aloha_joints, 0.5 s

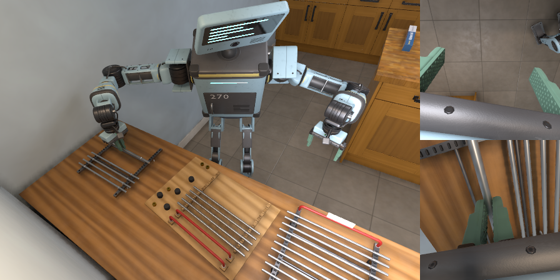R joints 112 89 -87 109 -90 91 -42, 391 -506 959, 0 0 -100, 89 -46 0, 9. L joints 65 71 -28 119 85 -110 -1, 399 402 980, -1 0 -100, -64 -76 1, 110. Torso joints 428. Base. Camera 1102 53 1754, -69 -12 -71, -10 99 -8
[1.135, 1.245, -0.481, 2.084, 1.481, -1.912, -0.016, 1.00, 1.954, 1.559, -1.514, 1.911, -1.563, 1.580, -0.737, 0.08, 0.428, 0.000, 0.000, 0.000]

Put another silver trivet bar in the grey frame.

[1.144, 1.246, -0.477, 2.087, 1.486, -1.920, -0.014, 1.00, 1.960, 1.690, -1.514, 1.765, -1.565, 1.587, -1.028, 0.00, 0.425, 0.000, 0.000, 0.000]
